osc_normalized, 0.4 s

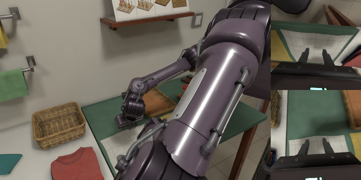R 475 117 59, 48 -25 -84, -45 -89 1, 44. L 309 200 59, 39 -20 -90, 45 89 0, 44. Base. Camera 17 622 648, 53 -68 -51, -80 -59 -4

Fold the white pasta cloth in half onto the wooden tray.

[0.002, -0.007, 0.000, 0.000, 0.000, 0.000, 0.20, -0.004, -0.004, -0.004, 0.000, 0.000, 0.000, 0.19, 0.000, 0.000, 0.000]
